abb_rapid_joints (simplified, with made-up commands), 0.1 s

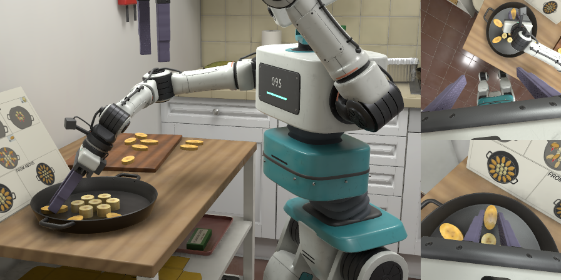R joints 81 32 -91 87 47 -73 76, 657 -185 28, 58 -13 -80, -22 -98 0, 33. L joints 147 -13 -135 38 -15 109 -140, 440 -19 405, 0 0 -100, 0 -100 0, 128. Torso joints 342. Base. Camera 804 1228 556, -36 -90 -26, -93 37 -1
T_ROB_R: MoveAbsJ [81.4,31.6,-90.5,86.9,47.3,-72.9,75.6], v10, fine, tool0;
T_ROB_R: g_MoveTo 33.1;
T_ROB_L: MoveAbsJ [147.4,-13.4,-135.4,38.4,-14.6,108.5,-140.2], v10, fine, tool0;
T_ROB_L: g_MoveTo 128.0;
Set_torso [342.1];
Set_base [0.0,0.0,0.0];

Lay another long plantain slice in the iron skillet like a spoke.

T_ROB_R: MoveAbsJ [81.2,31.7,-90.7,87.2,47.1,-72.8,75.8], v40, fine, tool0;
T_ROB_R: g_MoveTo 48.1;
T_ROB_L: MoveAbsJ [147.3,-13.5,-135.4,38.2,-14.6,108.7,-140.2], v10, fine, tool0;
